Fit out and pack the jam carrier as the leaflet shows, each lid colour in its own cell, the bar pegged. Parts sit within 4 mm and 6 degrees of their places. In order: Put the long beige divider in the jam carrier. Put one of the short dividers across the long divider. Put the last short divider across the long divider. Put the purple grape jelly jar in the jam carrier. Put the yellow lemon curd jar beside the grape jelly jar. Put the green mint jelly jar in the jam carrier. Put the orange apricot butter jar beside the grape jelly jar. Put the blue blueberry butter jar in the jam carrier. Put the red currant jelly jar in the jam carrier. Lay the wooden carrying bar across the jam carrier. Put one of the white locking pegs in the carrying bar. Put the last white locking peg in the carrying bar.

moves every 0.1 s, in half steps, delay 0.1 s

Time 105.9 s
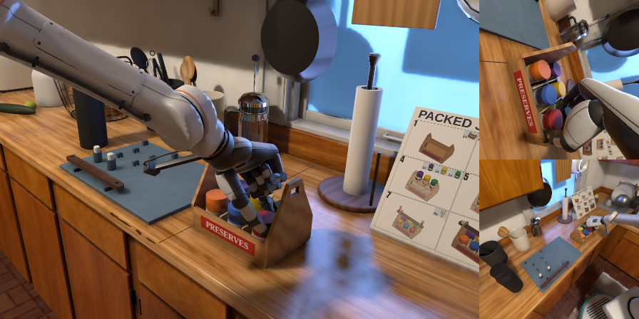C522 R516601429547587487527500596031t521531677i522601678m509564589r486561579l469560572e391498382

R499472498t500494500i500506500m500498506r500500504l501498504
R497444499t500496500i500505500m500499508r500498505l500498504
R493418503500502500500m500499508r500497510l501497508
R484406509501504502500m500500509l500499505
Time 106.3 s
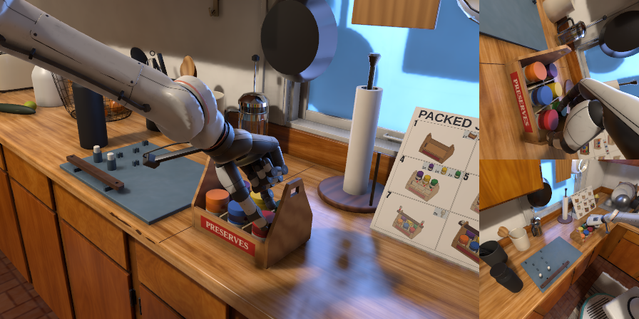C522 R516596429548587487527499596037t521526677i522607678m509562594r486560583l469558575e388497381

R470406520502506504500m500500508r500500505l501500505
R453414532501510506500m499500506r500500503l500500502
R437436545501514508500r500500503l501500502
R426456555501516508500l500500502
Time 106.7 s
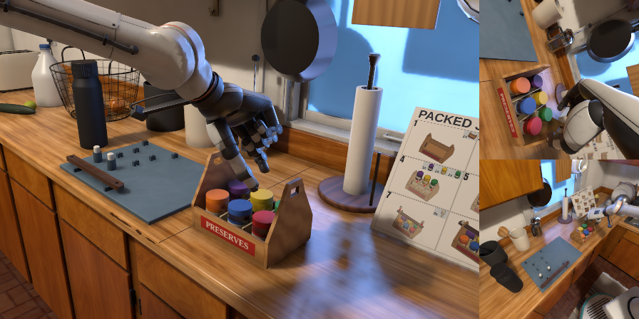C522 R510577433545588486532499595038t521526677i522608678m509562604r486558591l469557581e379493380

R422478556501518508500m500500501r500500502
R425488553503518507500l500499502
R442496541503512507500l501499501
R459496527502508505500l501499501
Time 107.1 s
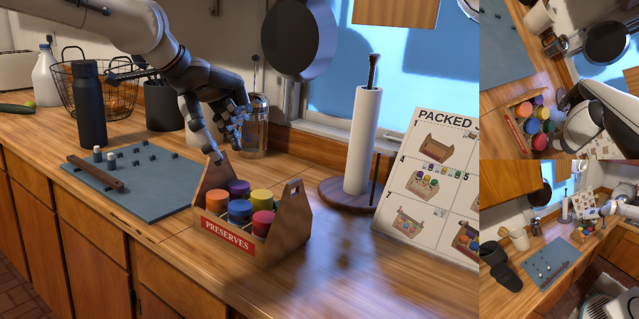C522 R494571445538591482544500590038t521526677i522608678m509562605r486558593l469556584e368490380

R480498513
hold
R499500498501500502500
hold
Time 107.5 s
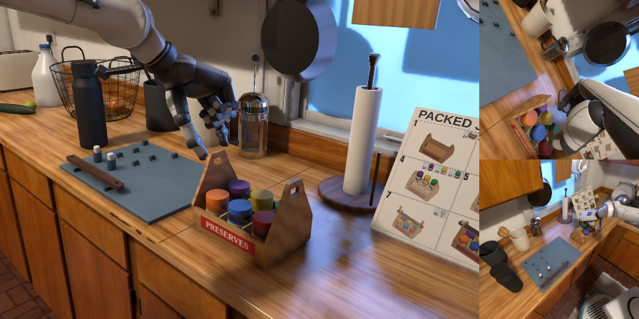C522 R489570449535592481547500588038t521526677i522608678m509562605r486558594l470555584e366489380

hold
hold
Rt500499500i500501500m500500501
Rt500490502i502511502m499499515
Rt500476502i505524502m498519549
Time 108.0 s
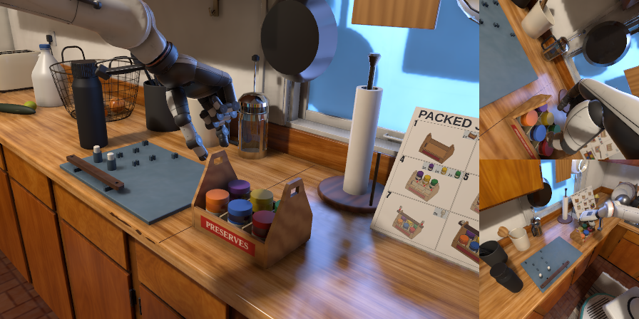C522 R489571449535592481547500588039t521525677i522609679m509562606r486558594l470555584e366489380

Rt501470500i508529500m498552566
Rt500470497i506524498m499581553
Ri507516497m502559523
Rt500490498i504510498m503534502
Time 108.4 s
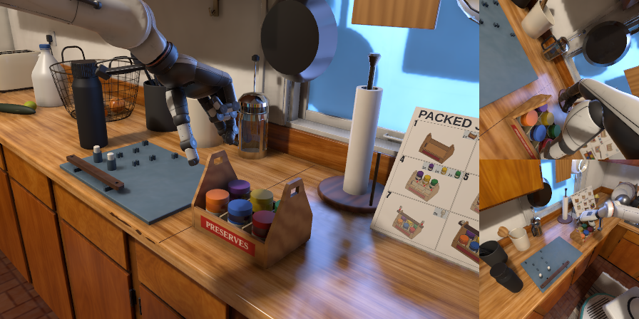C522 R489571449535592481547500588123t521490677i530642679m506626678r486558594l470555584e366489380

Rm502515499
hold
hold
R487478506t500506502i501495501m500490500
